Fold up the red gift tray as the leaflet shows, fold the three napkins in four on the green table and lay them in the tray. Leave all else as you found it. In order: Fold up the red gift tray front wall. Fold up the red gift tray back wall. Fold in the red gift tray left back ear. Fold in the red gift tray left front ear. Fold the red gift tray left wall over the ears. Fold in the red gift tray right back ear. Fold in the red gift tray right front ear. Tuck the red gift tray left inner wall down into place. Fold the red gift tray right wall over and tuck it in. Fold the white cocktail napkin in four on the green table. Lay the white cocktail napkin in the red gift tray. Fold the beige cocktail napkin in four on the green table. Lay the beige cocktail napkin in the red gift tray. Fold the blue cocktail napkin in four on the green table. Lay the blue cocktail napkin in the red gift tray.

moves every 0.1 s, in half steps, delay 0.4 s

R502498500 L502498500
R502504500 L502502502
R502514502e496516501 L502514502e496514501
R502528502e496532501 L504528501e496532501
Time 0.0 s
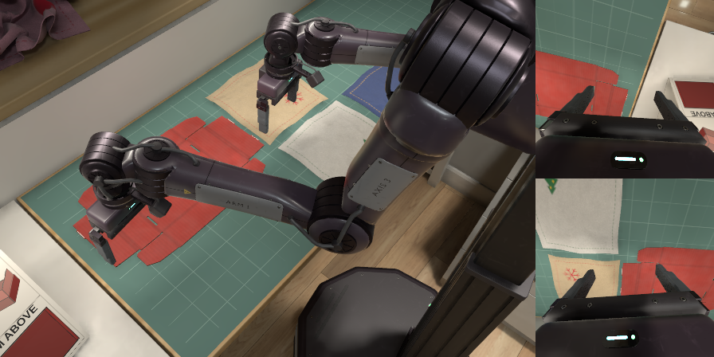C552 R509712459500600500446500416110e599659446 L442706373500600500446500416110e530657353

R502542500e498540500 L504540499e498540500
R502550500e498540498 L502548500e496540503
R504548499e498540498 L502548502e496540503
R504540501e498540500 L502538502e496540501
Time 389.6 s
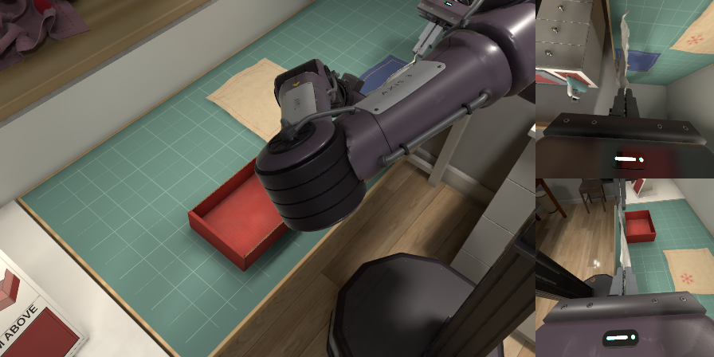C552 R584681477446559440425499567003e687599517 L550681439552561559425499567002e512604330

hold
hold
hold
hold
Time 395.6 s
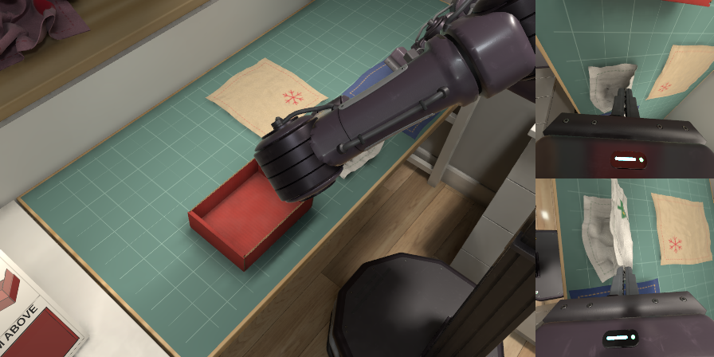C552 R574728487444582488434465566003e669623516 L542727449497586552429461559002e512628354

R516524488511508508500e467512503 L518526487510494515500
R515526490510506510500e463516501 L518526487509494514500
R515526490510506510500e463520496 L518526487509494514500
R516526488510504510500e464524492 L517526484506494514500
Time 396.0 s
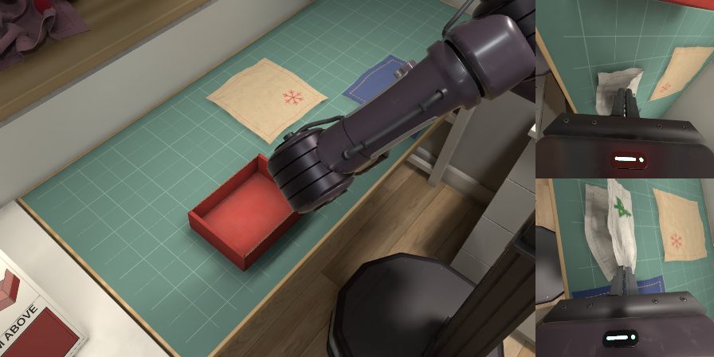C552 R578733485438579496439456566003e669625515 L546732447486582556432451555002e515632354

R513524489510502510500e465524488 L517526486506494514500
R509520491509500509500e473522488 L513520489505496512500
R508514493505500507500e483516489 L509514491504498509500
R505506496 L505508496
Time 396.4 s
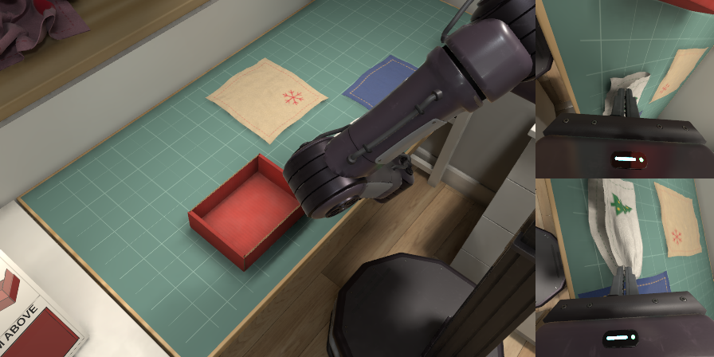C552 R581739482433574505446447565003e661628515 L550738444476576560436441549002e521640357

hold
hold
hold
R501500498
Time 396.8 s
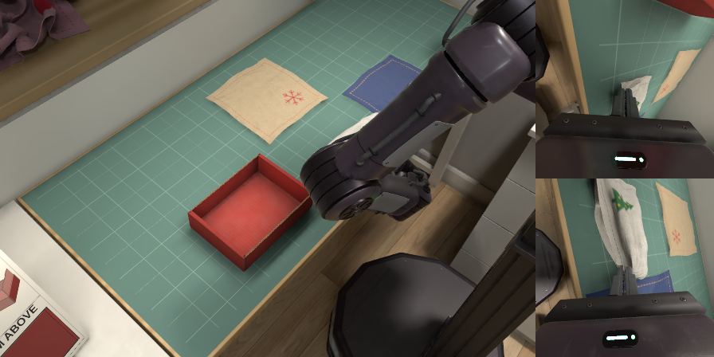C552 R583743481429569509449440562003e656633512 L553743442468572562439435545002e527645360

R501498498
R497492501497498496500 L497492501498504495500
R494482503495496493500 L493482505497510489500
R489470503490496490500 L487472507497516485500
R489460503486494488500 L485464508495518479500
